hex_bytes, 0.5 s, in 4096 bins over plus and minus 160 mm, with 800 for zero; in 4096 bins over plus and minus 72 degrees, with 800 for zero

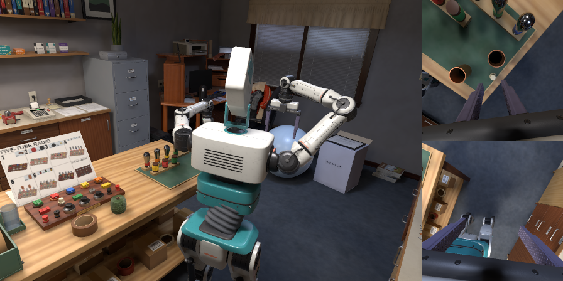R 376 478 1333, 0 100 0, 91 0 -40, 128. L 0 722 1797, 0 100 0, -12 0 99, 42. Base. Camera 884, 2 37 93, 100 -5 0

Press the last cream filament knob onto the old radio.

8008008008008008000007817FC9797FD80D815AB4800801802
